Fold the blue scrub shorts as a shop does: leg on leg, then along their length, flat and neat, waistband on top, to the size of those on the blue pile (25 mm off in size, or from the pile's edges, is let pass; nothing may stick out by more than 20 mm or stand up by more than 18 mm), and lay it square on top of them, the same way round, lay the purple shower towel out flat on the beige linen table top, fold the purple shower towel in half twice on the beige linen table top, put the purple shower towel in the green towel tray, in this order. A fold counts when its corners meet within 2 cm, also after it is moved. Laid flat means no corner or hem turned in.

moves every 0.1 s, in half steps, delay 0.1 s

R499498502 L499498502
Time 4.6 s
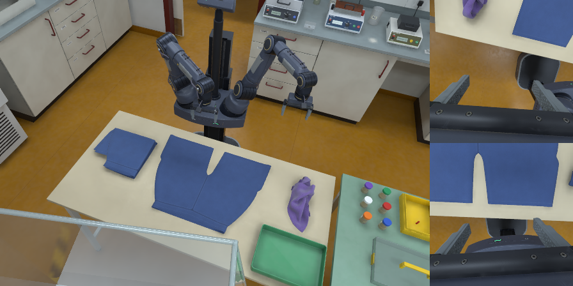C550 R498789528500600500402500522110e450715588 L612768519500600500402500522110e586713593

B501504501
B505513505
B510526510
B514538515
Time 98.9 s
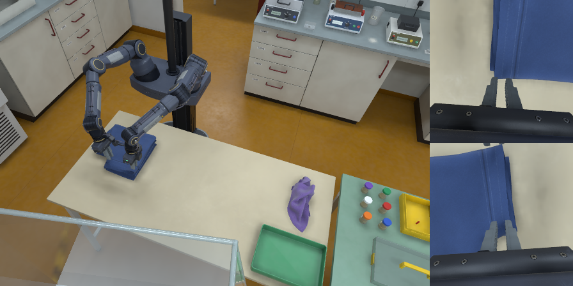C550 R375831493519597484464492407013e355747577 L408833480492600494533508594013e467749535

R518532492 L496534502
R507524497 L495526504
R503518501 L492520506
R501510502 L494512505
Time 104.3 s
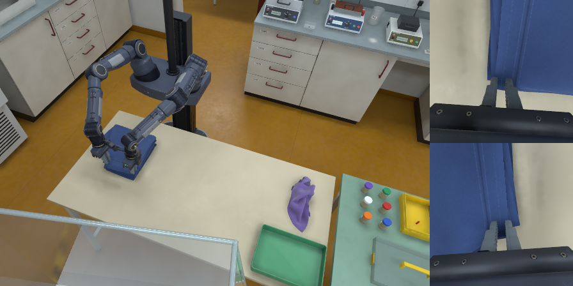C550 R367842495511598487464491407013e356754575 L405842480492600494534508594013e463757534

R494502505
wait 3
R497504503
hold
R497506503
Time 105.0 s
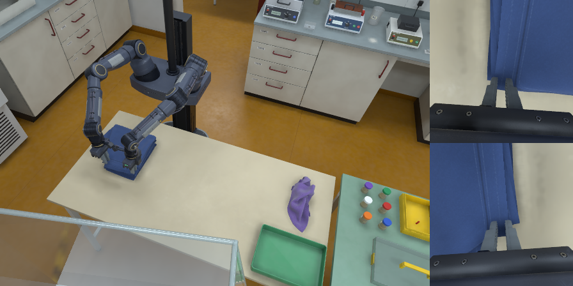C550 R367842495511599487464491407013e355754575 L405842480492600494534509594013e463757534

hold
R499506503
hold
hold
R499508503
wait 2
R499504503 L502504504
R499498503500500504500 L502498504
R499488503 L503490501
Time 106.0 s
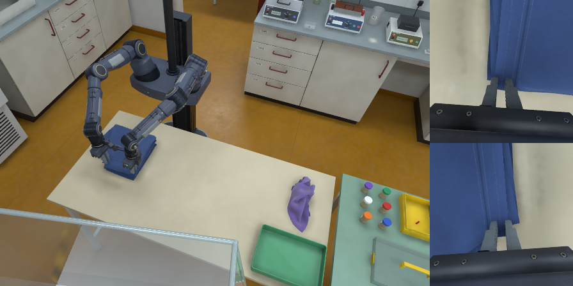C550 R367842495510599487464492407013e356754575 L405842480492600494534509594013e464756534

R500478504500498504500 L503478503500502500500
R501468506501498506500 L502470505
R503462507501500506500 L502466505
R500464515503500507500 L503466507499500498500
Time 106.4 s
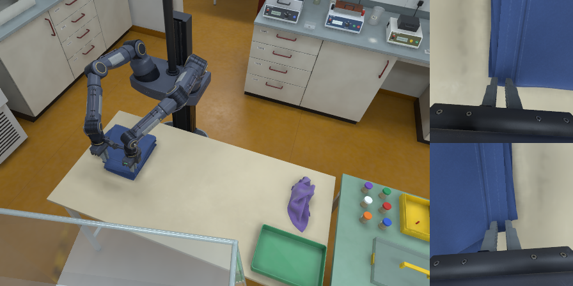C550 R366837496506599488465491407013e356750575 L406837480492600494534508594013e465753535

R495464527503500507500 L504464509498500496500
R490464542503500507500 L506466513498500496500
R489462553503500507500 L506466517498500496500
R489464558503500507500 L506468519498500496500
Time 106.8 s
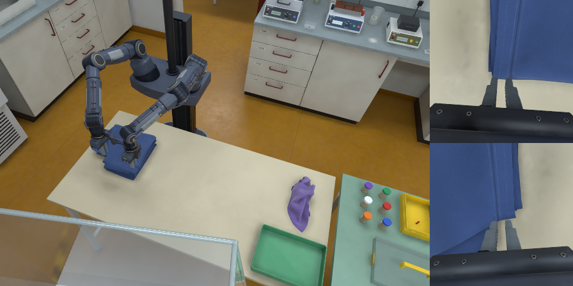C550 R365829502501600490466491406013e356740579 L407830482495600493534509593013e466747535

R488468560501500506500 L508470518
R489476549502500504500 L507478515499500498500
R493484532 L505486511
R498494514501500502500
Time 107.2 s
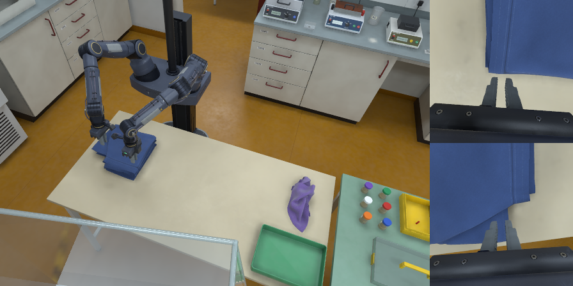C550 R363823513497600491466491406013e352728586 L408825485497600492535509593013e468741537

hold
hold
hold
R500496504502504499500 L504498509500500500540
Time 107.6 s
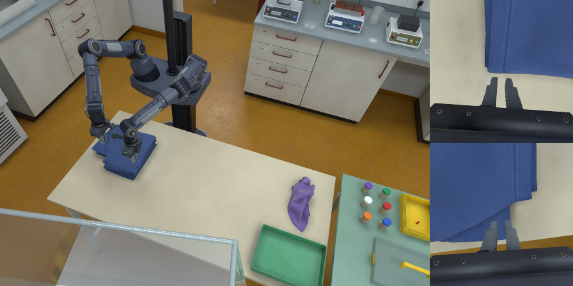C550 R362823514496600491466491406013e352726587 L408824485497600492535509593013e468740537

R501494506502508499500 L506498517502500499540
R501488511502512499500 L509500529504500498540
R500484515502516499500 L512502541504500498540
R500480520501522497500 L513504549504500498540
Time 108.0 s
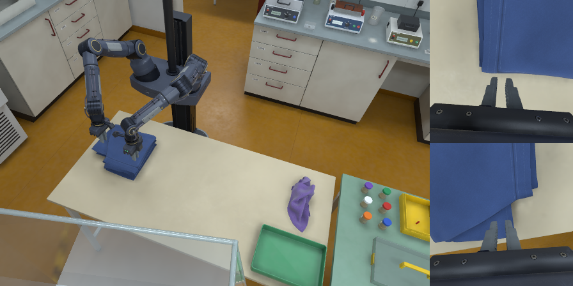C550 R362821516496600493459492409013e352725588 L410825490498600494535507594021e470738537

R501480522503526497500 L514506551505500498540
R501478522503528497500 L513508549507500497527e515494500
R501478522504526498500 L514512544505498498500
R501480522504526498500 L512516541505498498500
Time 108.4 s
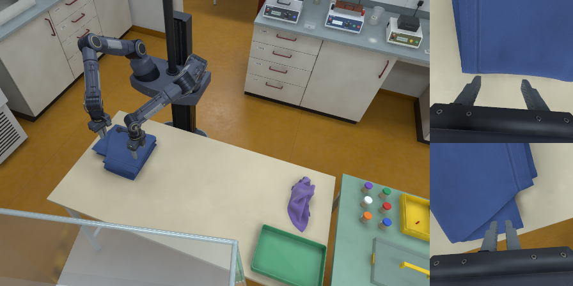C550 R362817520498600496442495419013e353721590 L413826500499600498535502594070e474734538

R501478522503526497500 L511522539
R501478522503526497500 L508532532
R498478521504526498500 L506540523
R500480520504524498500 L504542514
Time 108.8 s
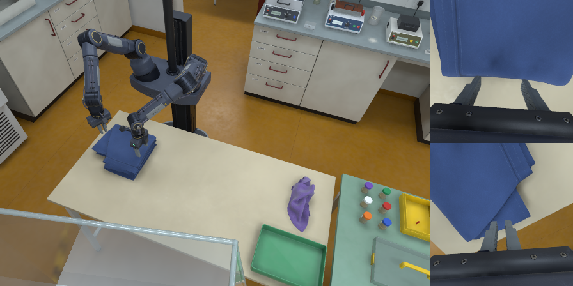C550 R363813524499600498427498432013e353717593 L415832507500600499534500594070e475734538

R499484518504520498500 L502534504
R501488513501514497500 L500524500
R501492508499510498500 L501514502
hold
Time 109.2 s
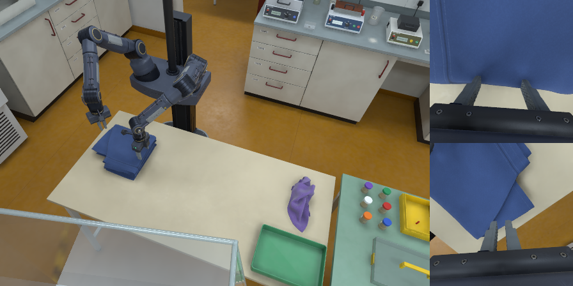C550 R362810527500600500418500442013e353714596 L415839508500600500534500594070e474737537

R502498504 L501500502
R501498502
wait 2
L501502502
L501506502
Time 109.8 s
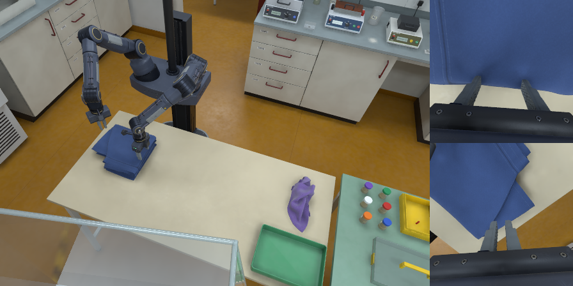C550 R362809527500600500418500443013e353713596 L415840508500600500534500594070e474738537

L501508502
L501508502
L501506502
L501504502
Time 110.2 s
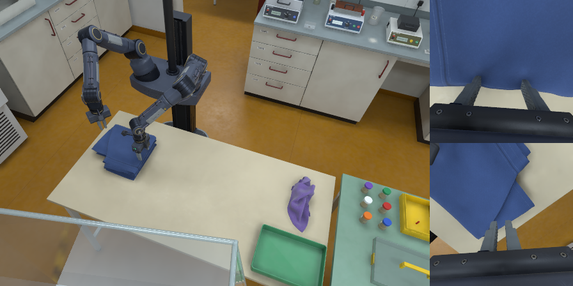C550 R362809527500600500418500443013e353713596 L415842508500600500534500594070e473739536

L501504502
L501506502
hold
hold
L501506502
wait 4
R502498504500502500537 L501500502500500500500
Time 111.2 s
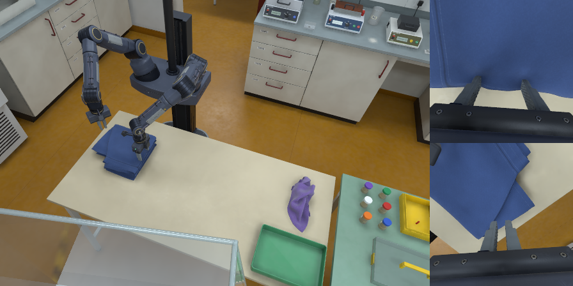C550 R362809527500600500418500443013e353713596 L415842508500600500534500594070e473739536

R503496507500504500500 L501492502
R506494513500506500500 L501478502
R510492517500510500500 L501464502501498502500
R513490523501514502500 L502456504501494502500
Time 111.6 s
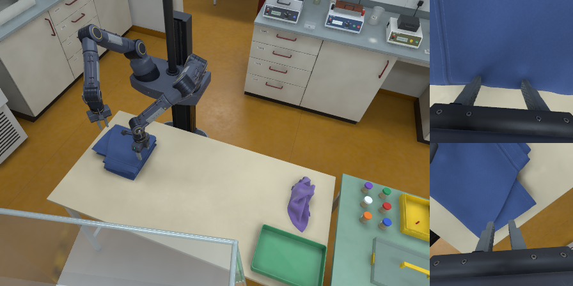C550 R363809529500600500416500446031e354712597 L415839508500600500534500594070e474738537

R515490528501518502500 L504452505500486500500
R515492528500518500500 L510454508500478500500
R515490528500518500500 L517454512500470500500
R515490528500518500500 L526458519500466500500
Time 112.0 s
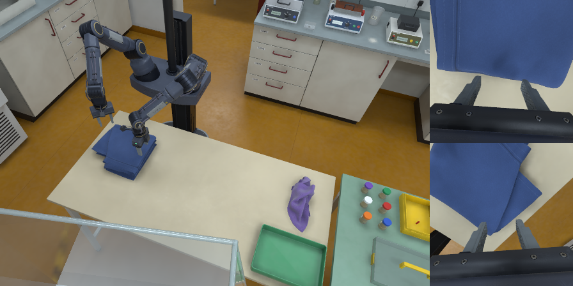C550 R366807534500600500409500458050e355708600 L416829509500600500522500598070e476731539

R515490528500518500500e501488517 L532460523500466500500
R516490530500518500500 L536464525500466500500
R515490528500518500500 L537466527502468499500
R515490528500518500500 L540468526502468499500
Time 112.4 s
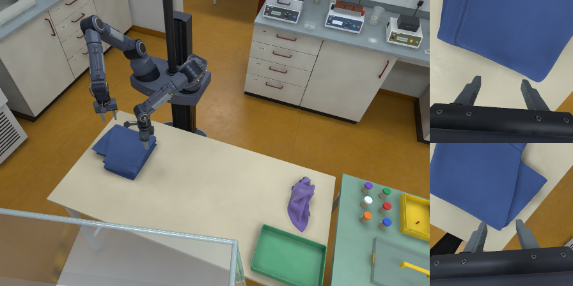C550 R370805540500600500404500471050e356704605 L423821514500600500496500600070e482722544

R515492528500518500500 L542470525500466500500
R515490528500518500500 L540472521500468500500
R515490528500518500500 L538472520500468500500
R515490528500518500500 L538472520500468500500
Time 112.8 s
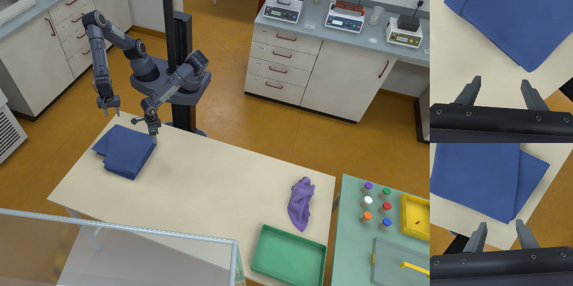C550 R373803546500600500401500485050e358701609 L432814519500600500471500596070e488713550

R515492528500518500500 L540472519502468499500e529476524
R515490528500518500500 L541474518502466499500
R517490527500518500500 L543476518500466500500
R515490528500518500500 L543474518499466498500
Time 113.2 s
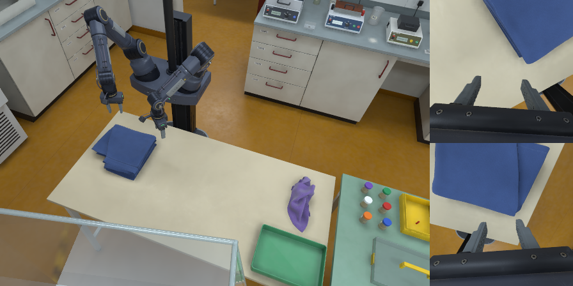C550 R376802552500600500400500498050e360697613 L441809522500600501448499585070e495706557

R515490528500518500500 L545476517499468498500
R512490527500518500500 L545478517500468500500
R515492528502518499500 L550478517500466500500
R515490528500518500500 L550478517500468500500
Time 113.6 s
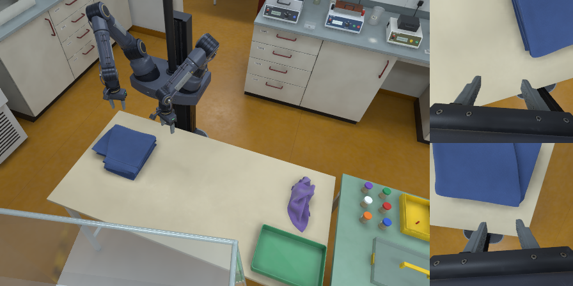C550 R380800558500600500401500512050e362694617 L451804526500600500428500569070e500700565

R515490528500518500500 L549480515502468499500
R515490528500518500500 L553482515502468499500
R514492526500518500500 L551484516500470500500
R513492523500514500500 L543486513500472500500
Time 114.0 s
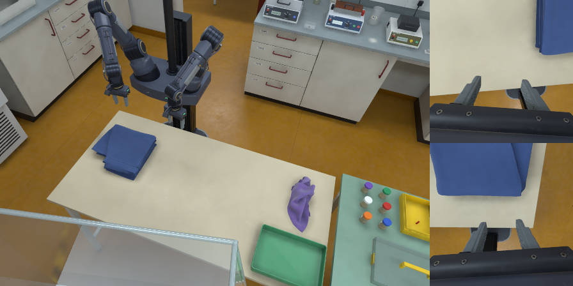C550 R383798563500600500404499526050e364691622 L463800529500600501413500549070e505696574

R509494520500512500500 L535488510500478500500
R506496513500508500500 L525492506500486500500
R504496509500504500500 L514496507500492500500
L508498503
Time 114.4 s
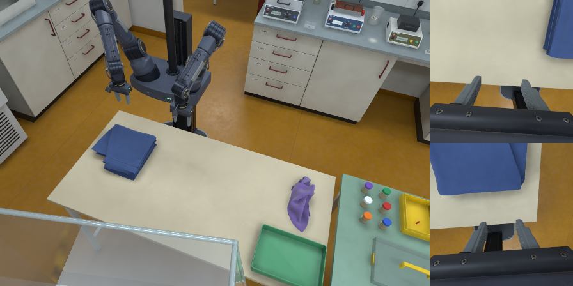C550 R385797567499600500406499534050e365690625 L470798530499600500407499536070e508693580

hold
R499500503
hold
L499498503
hold
L497498503
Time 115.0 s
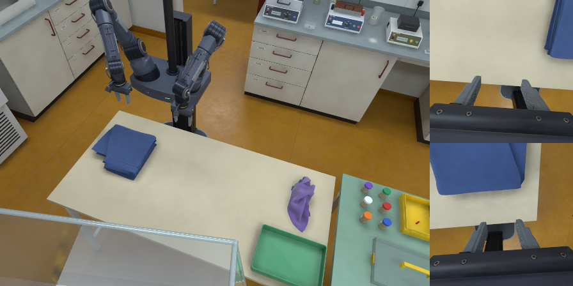C550 R385797567499600500406499534050e365690626 L470798530500600500406499535070e508693581

hold
hold
hold
B500502500
B500507500
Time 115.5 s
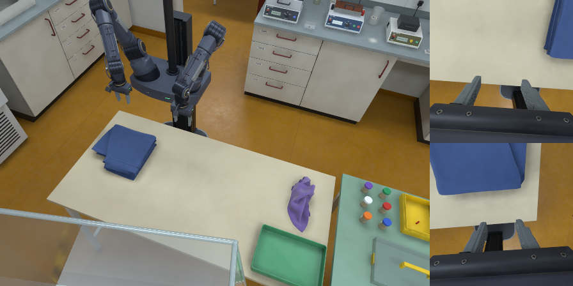C550 R385797567499600500406499534050e365690626 L470798530500600500406500535070e508693581

B500514500
B499522500
B499529500
L505500502500498500500 B499536500
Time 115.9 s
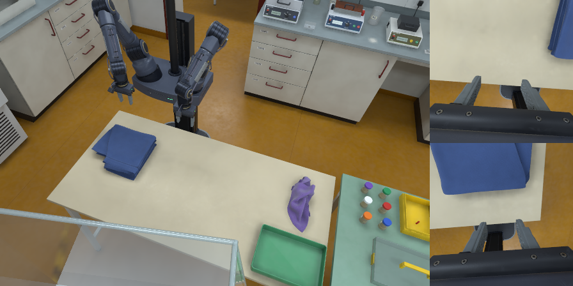C550 R390797565500600500406500534050e371690624 L475798529500600500406500535070e514693579

B499543501
L503500501500500500500 B499549501
B499554501
B498557500
